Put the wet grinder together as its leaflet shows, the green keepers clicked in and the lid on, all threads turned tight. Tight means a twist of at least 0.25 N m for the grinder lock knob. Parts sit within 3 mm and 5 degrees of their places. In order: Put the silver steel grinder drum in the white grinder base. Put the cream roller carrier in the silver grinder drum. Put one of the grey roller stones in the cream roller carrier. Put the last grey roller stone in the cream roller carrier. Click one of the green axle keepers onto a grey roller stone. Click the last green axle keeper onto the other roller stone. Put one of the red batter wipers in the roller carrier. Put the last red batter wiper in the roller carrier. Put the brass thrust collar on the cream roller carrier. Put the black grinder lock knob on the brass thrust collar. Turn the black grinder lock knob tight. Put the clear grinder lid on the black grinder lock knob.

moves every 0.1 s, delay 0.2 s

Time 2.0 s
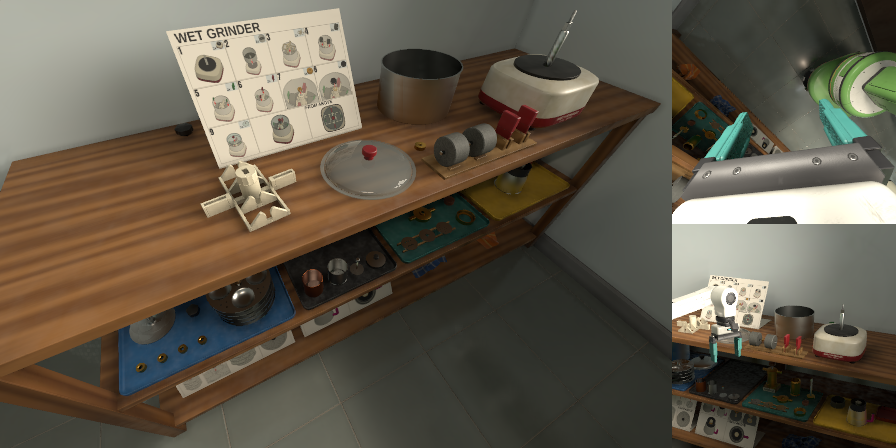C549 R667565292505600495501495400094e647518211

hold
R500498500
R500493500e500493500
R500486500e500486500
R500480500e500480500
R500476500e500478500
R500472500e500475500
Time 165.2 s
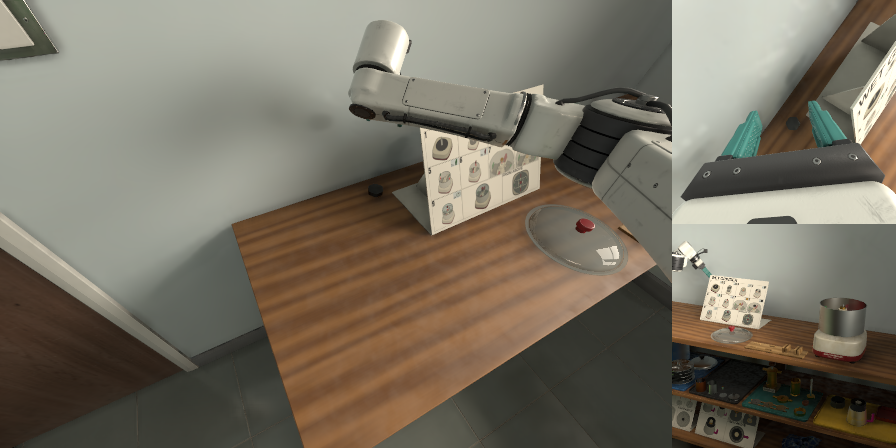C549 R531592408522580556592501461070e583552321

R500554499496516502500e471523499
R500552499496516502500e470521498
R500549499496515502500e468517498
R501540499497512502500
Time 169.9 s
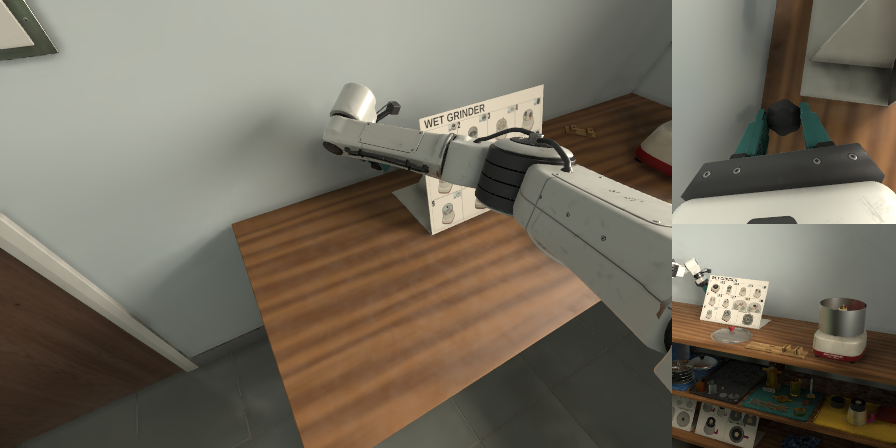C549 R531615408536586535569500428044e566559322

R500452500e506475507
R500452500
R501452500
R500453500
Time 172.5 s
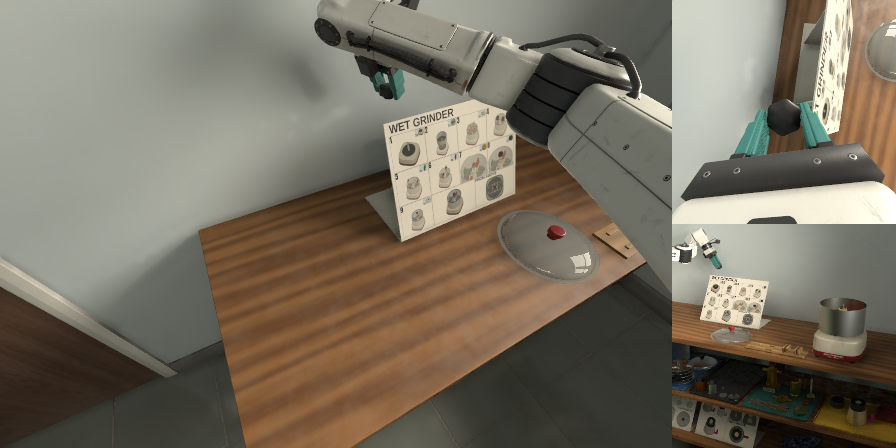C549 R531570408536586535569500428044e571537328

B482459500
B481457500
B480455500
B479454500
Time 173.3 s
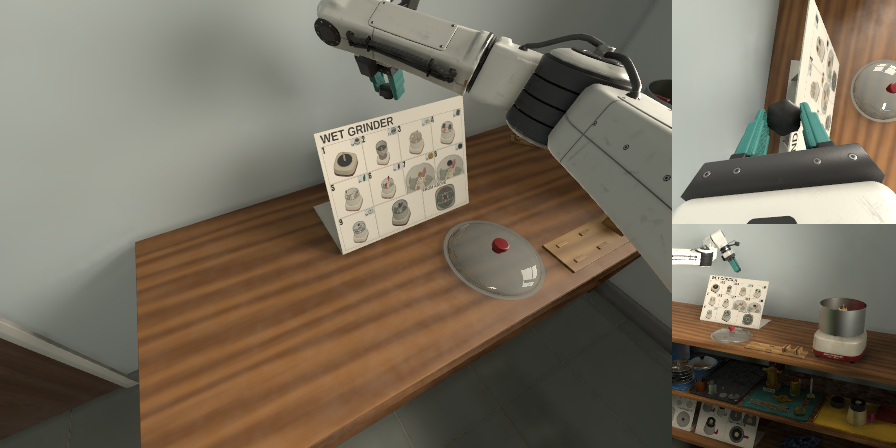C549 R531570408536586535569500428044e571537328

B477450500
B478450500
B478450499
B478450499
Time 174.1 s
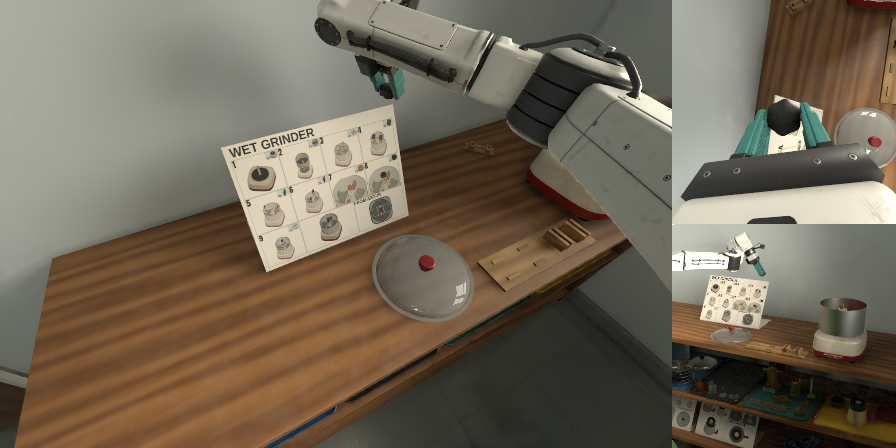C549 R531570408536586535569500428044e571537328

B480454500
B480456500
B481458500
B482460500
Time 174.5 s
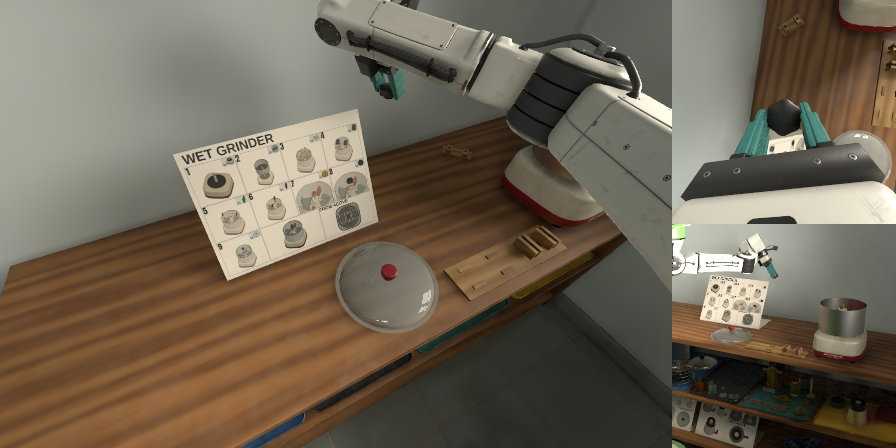C549 R531570408536586535569500428044e571537328

B483462500
B484464500
B485466500
B487469500
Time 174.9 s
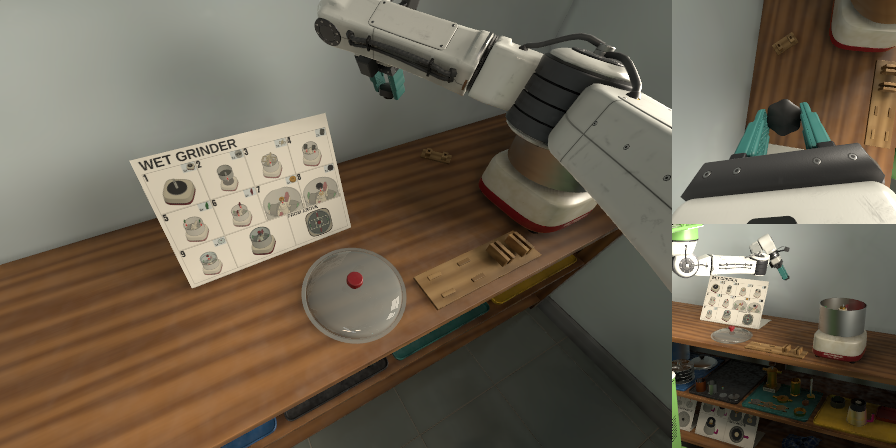C549 R531570408536586535569500428044e570537328

B488472500
B489475500
B490477500
B491480500
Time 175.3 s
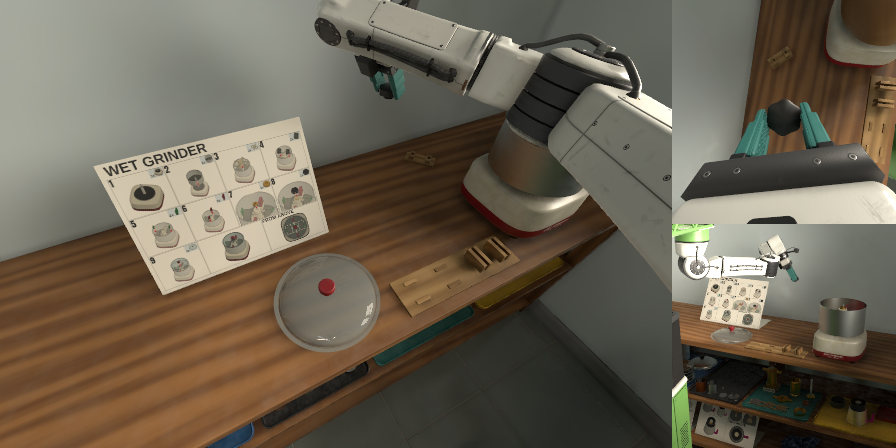C549 R531570408536586535569500428044e570537327

B493484500
B494487500
B495490500
B497494500
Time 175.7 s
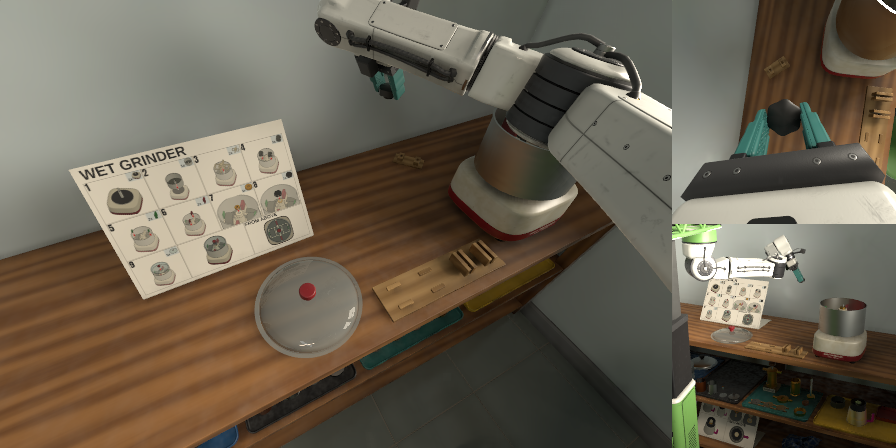C549 R531570408536586535569500428044e569537327

hold
hold
hold
R507500498500499500500
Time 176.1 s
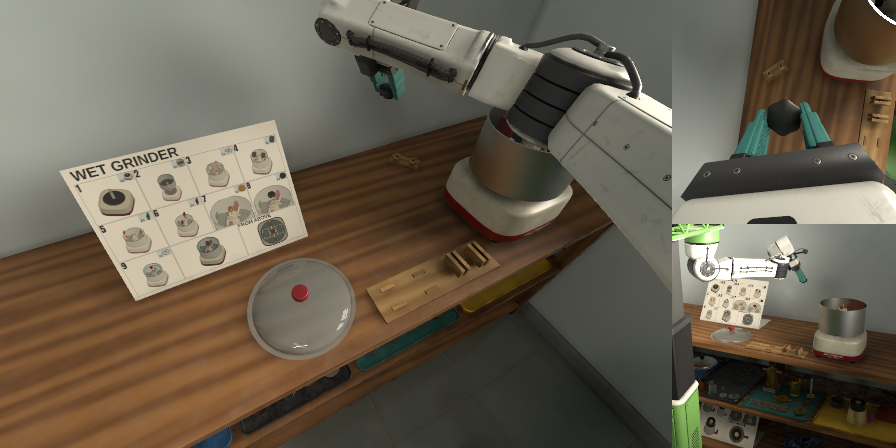C549 R531570408536586535569500428044e568537327

R515500496500498500500
R530501493500496500500
R541501491500494500500
R549501489500493500500
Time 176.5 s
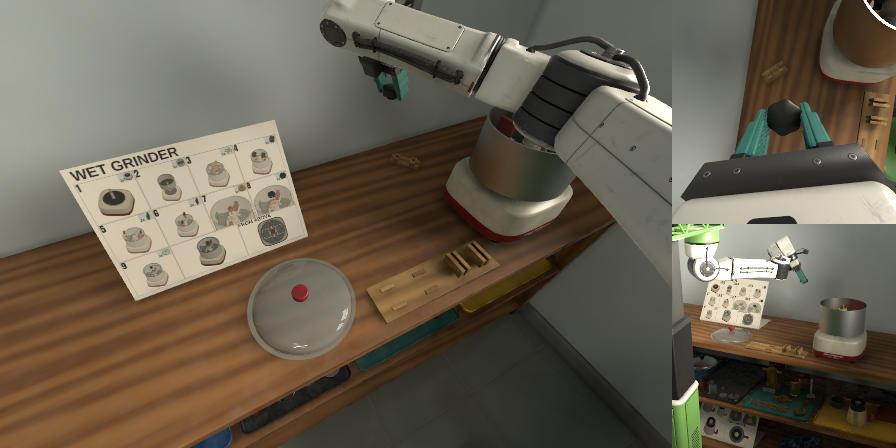C549 R536570407536586536571500429044e576538326

R551501488500492500500
R552502488499492500500
R553502488499493500500e548504475
R553502488500493500500
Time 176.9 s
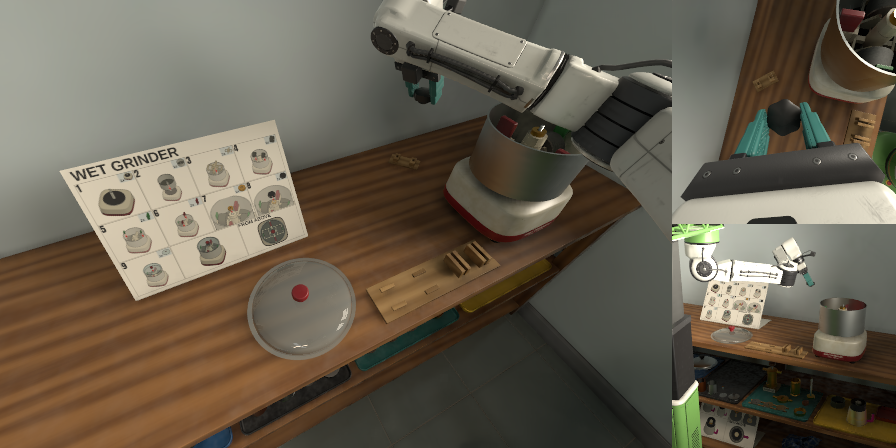C549 R556571402532586540578500437044e597543318

R553502488500492500500
R552502488500492500500
R552502488500493500500
R553502487500493500500
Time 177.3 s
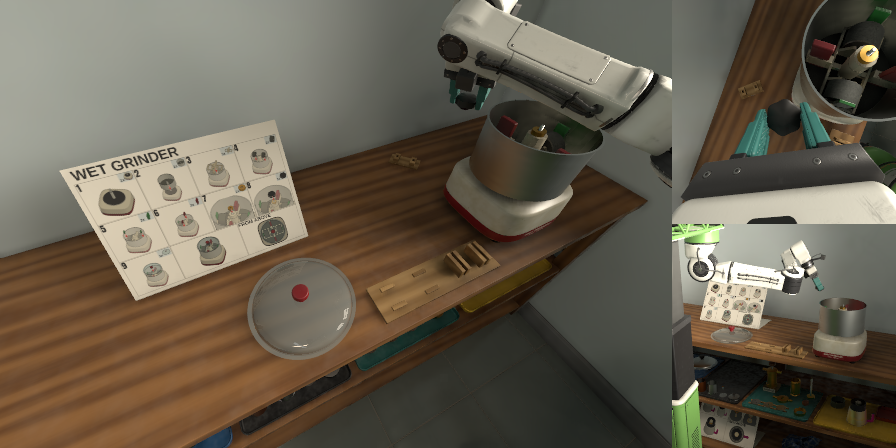C549 R578572397527586543584500447044e615545306

R552502487499492500500
R551502488500492500500
R548503489500493500500
R540503491500495500500e518500475
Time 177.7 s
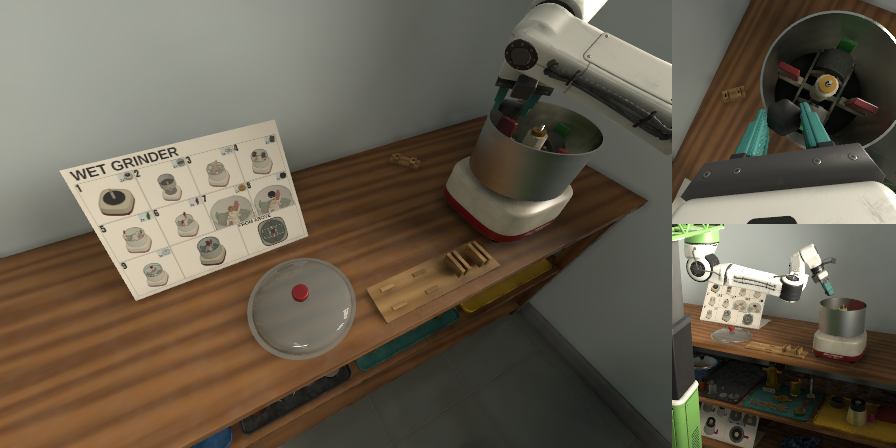C549 R600573392522587545590500456044e628547292

R529503493500496500500
R517502496
R507501498500499500500
hold
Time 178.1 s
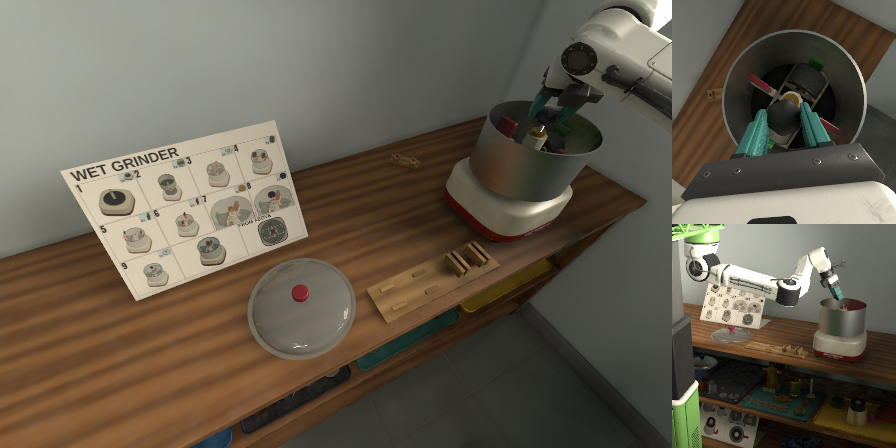C549 R615574389519586547593500463044e634548284

hold
hold
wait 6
R501501502
R502502504
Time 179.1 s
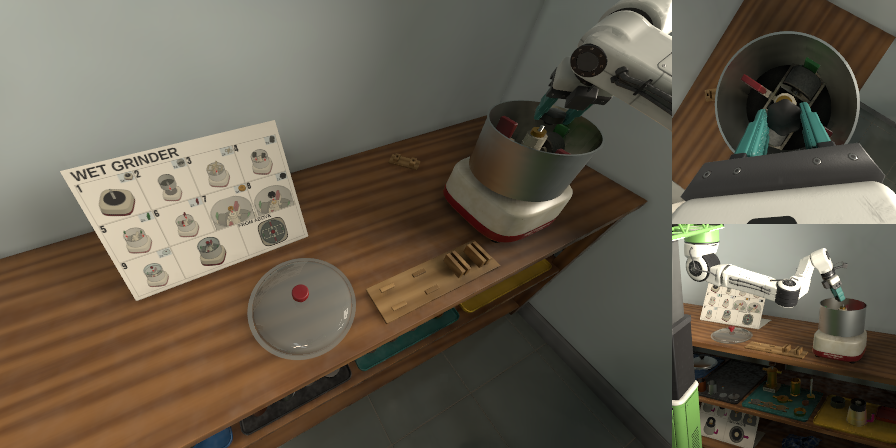C549 R616574389519586547593500463044e634548284

R503505508
R505508511
R504510511
R502510507
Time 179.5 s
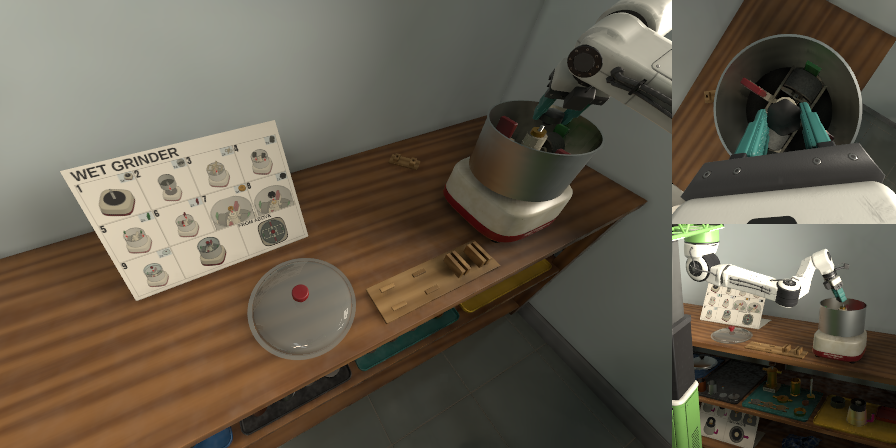C549 R617577392518587547593500463044e632548286

R501509503
R501508500
R500506500
R500504500
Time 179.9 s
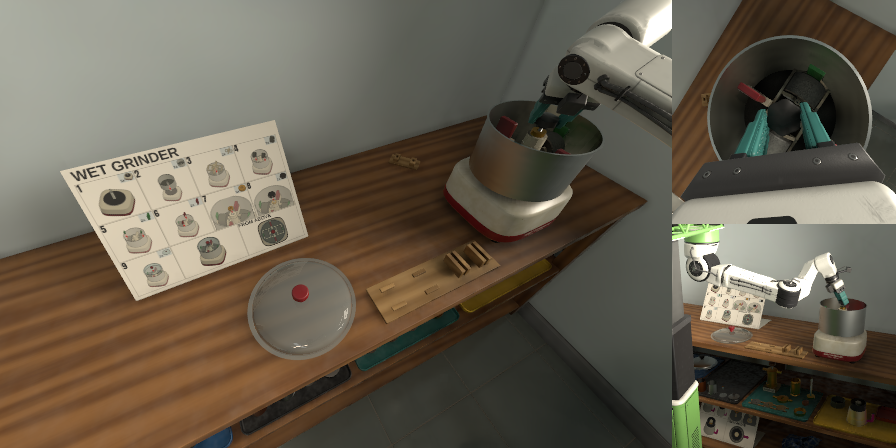C549 R618581394519586547593500463045e631550287

hold
hold
R500501499
R500500499500500500510
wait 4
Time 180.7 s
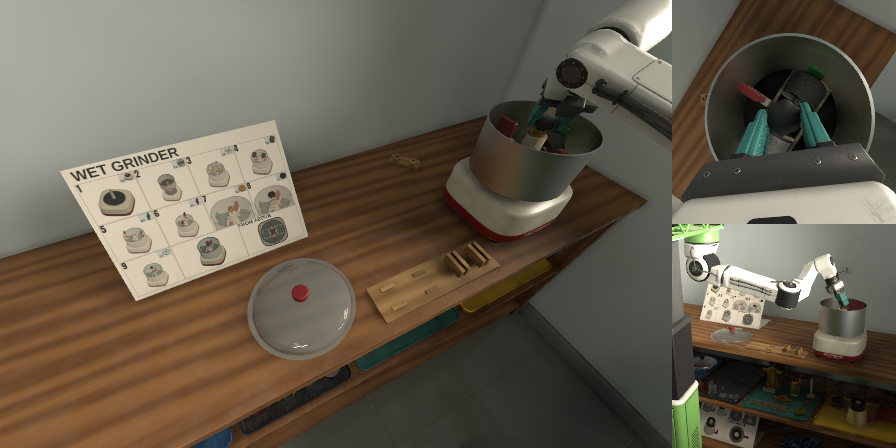C549 R618581394518586547593500464044e631550287

R500499500
hold
R500499500498500501500
R500500500496500502500
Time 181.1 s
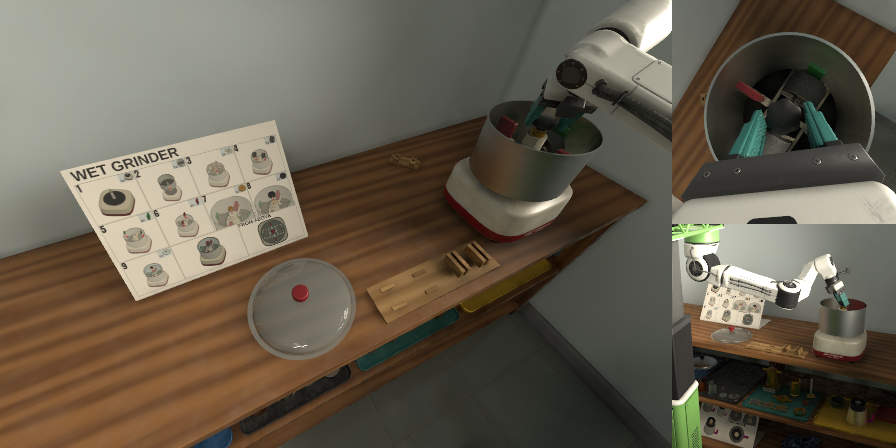C549 R618581394518586547593500463054e631550287

R500500500492500503500
R500501499488500504500
R499501499486500505500
R499501499485500506500
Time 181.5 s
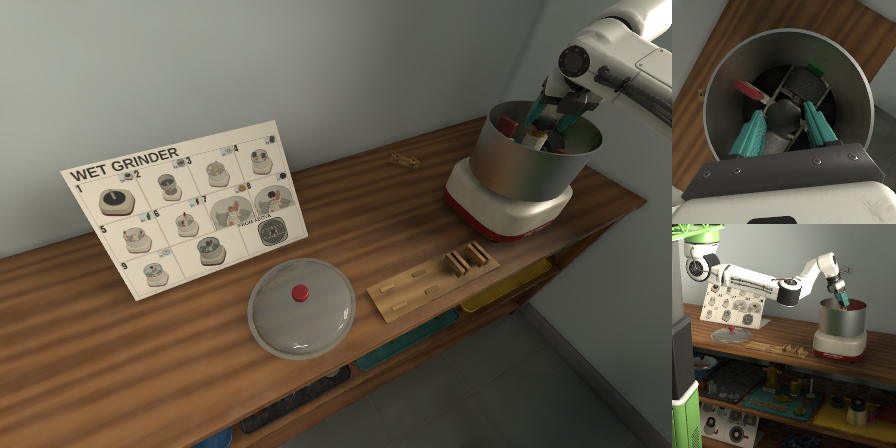C549 R618581394515592537593500463054e629547291

R499501499484500507500
R500500499484500506500
R500500499486500506500
R499500499487500505500
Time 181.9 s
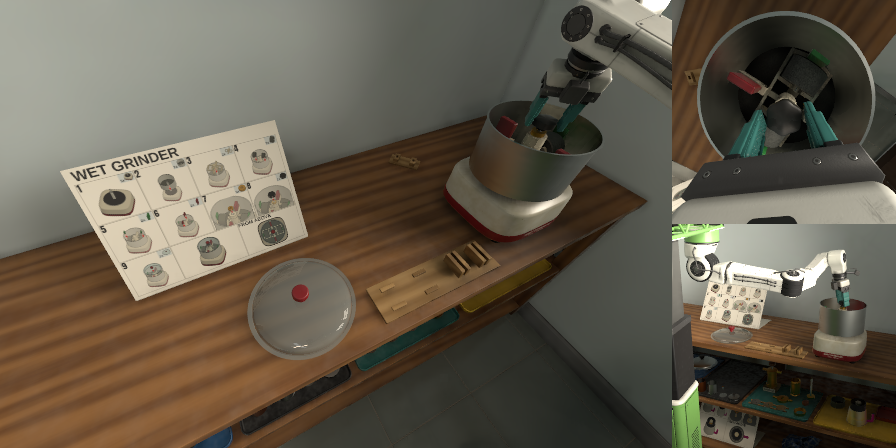C549 R618582394506599515593500464054e623540300

R499500499490500504500
R499499499494500502500
hold
hold
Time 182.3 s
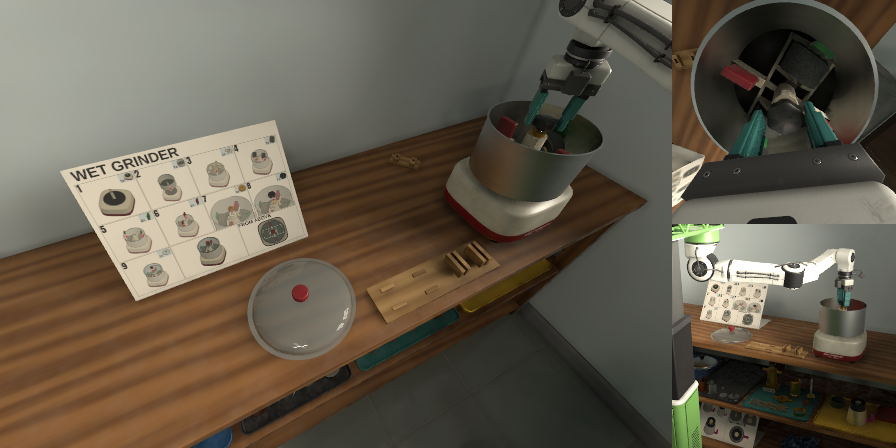C549 R618582393500600501593500464054e615535307

R500499500500500500500
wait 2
R500500500
R500500500500499500460
R500500500500499500460
R500500500500499500460
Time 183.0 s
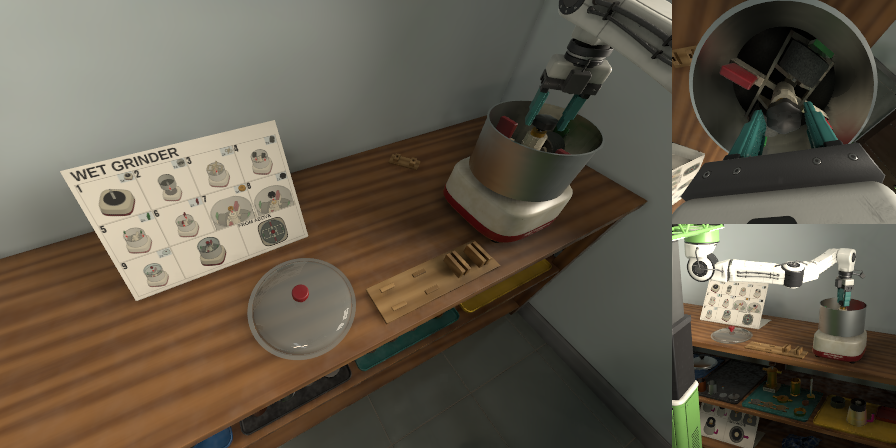C549 R618582393500600500593500464054e615535308

hold
hold
R500499500500500500460
R500500500500500500490
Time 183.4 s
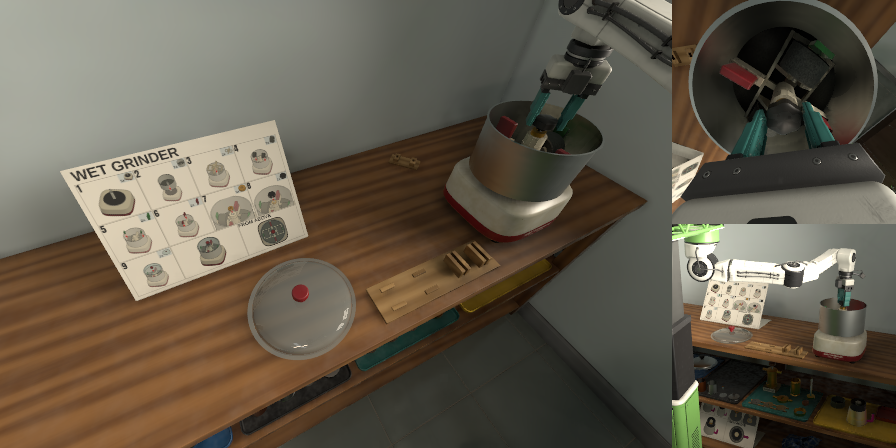C549 R618582393500600500594500465045e615535308

R500501500500500500490
R500502500500500500490
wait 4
R500502500500523500500e500500501
R500502500500546500500
R500502500500556500500
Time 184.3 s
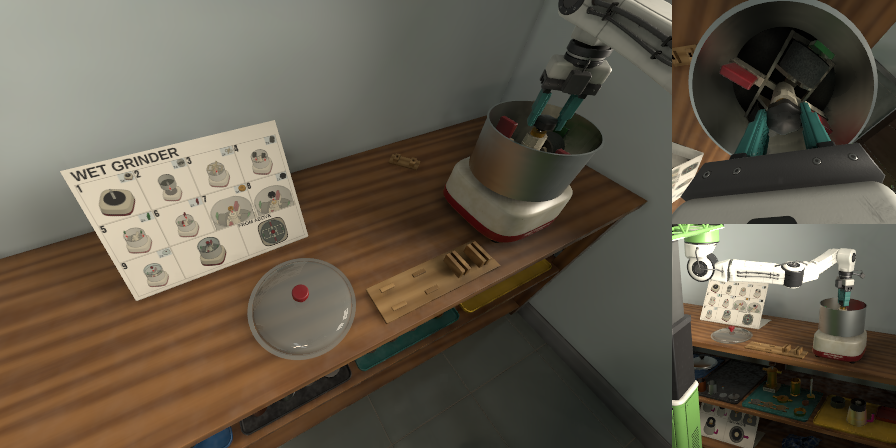C549 R618582393500600500592500462045e615535308

R500502500500557500500e499504501
R500502500500558500500
R500502500500558500500
R500502500500558500500
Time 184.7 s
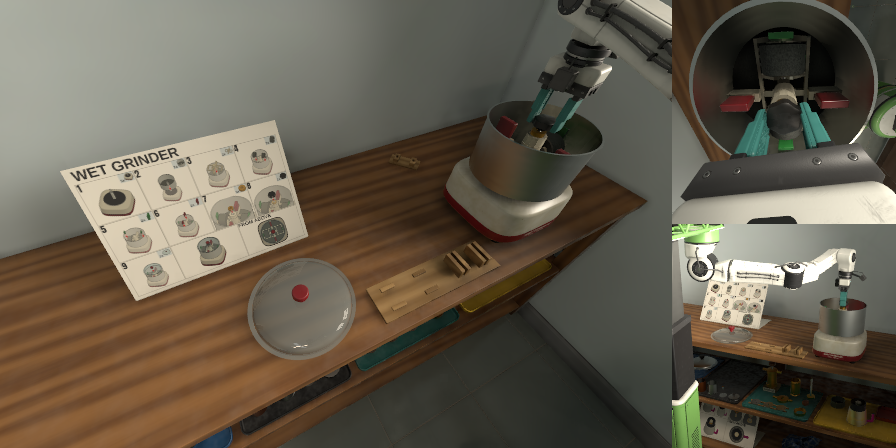C549 R618582393500600500538500407045e614536308

R500502499500557500500
R500502499500557500500e499505500
R500502499500558500500
R500502499500558500500
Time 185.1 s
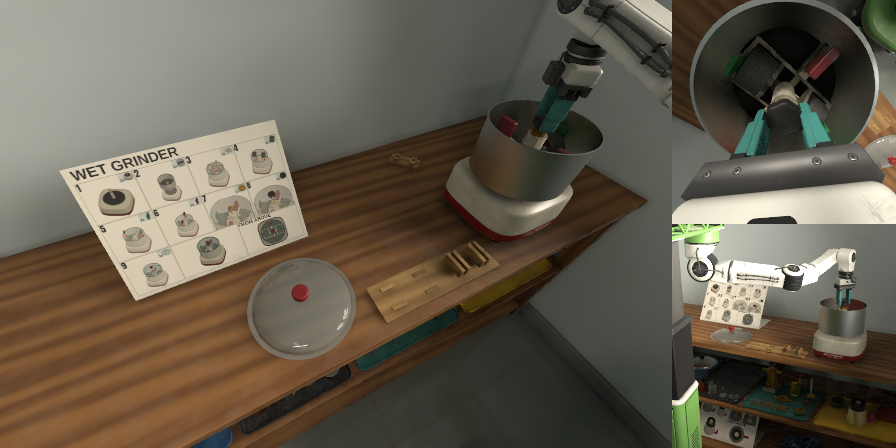C549 R618582393500600500458500409045e613539309

R500502499500557500500
R500502499500557500500e497507501
R500502499500558500500
R500502499500558500500
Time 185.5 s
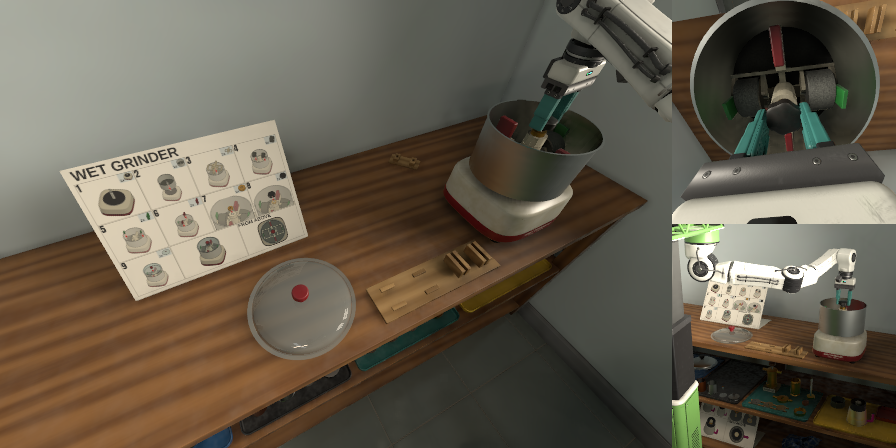C549 R618582393500600500405500469045e611542310

R500502499500557500500
R499501499500557500500e496507501
R499501499500558500500
R499501499500558500500
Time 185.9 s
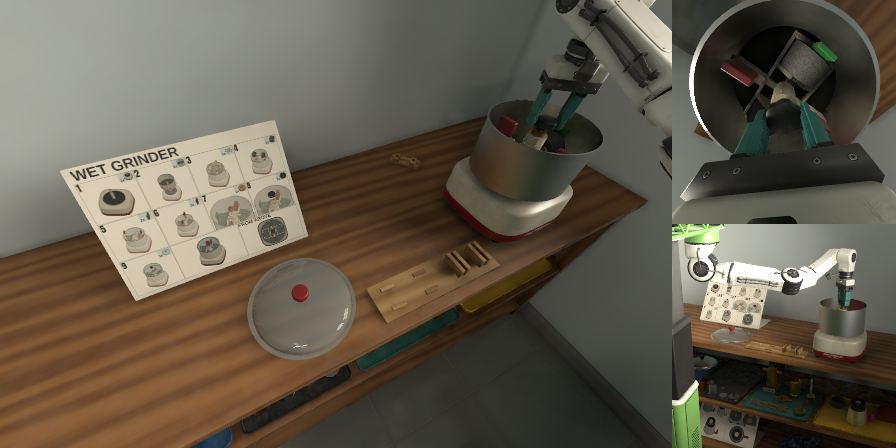C549 R618582393500600500413500548045e609544311

R499501499500557500500
R499501499500557500500e494507502
R499501499500558500500
R499501499500558500500
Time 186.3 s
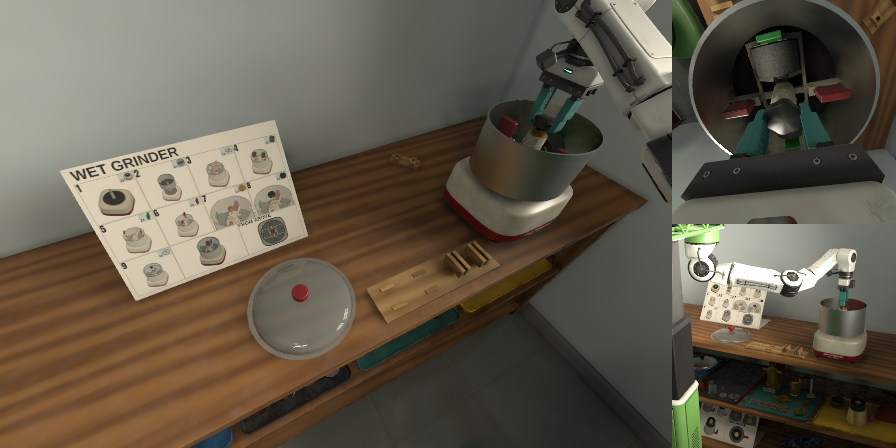C549 R618582393500600500476500597045e606547312

R499501499500557500500e492507503
R499501500500557500500
R499501500500554500500
R499501500500535500500
